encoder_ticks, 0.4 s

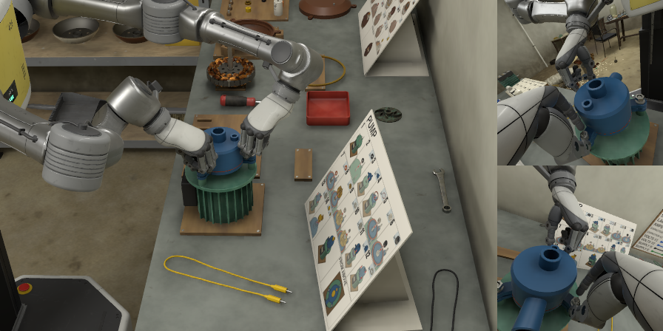R joints 80 58 -98 138 31 -81 132, 558 -114 171, 10 20 -97, 95 -30 3, 9, tips 16 33 135, 16 69 136, 7 47 80, -11 44 71. L joints 90 6 -70 24 125 -99 -85, 667 -51 170, -20 10 -98, 58 81 -4, 9, tips 16 -33 134, 17 -68 135, 7 -48 77, -11 -44 70. Torso joints 723. Base. Camera 798 -1569 1246, -7 80 -59, 100 6 -4
2964,2702,932,3619,2403,1122,3549,9,16,33,135,16,69,136,7,47,80,-11,44,71,3068,2113,1256,2321,3465,924,1085,9,16,-33,134,17,-68,135,7,-48,77,-11,-44,70,723,0,0,2048

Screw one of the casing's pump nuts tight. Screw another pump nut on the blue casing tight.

2971,2571,994,3582,2604,843,3868,9,16,32,135,16,69,136,6,47,79,-11,44,71,3039,2274,1190,2629,3529,1137,1308,6,16,-36,133,17,-65,134,7,-47,80,-12,-44,71,723,0,0,2048
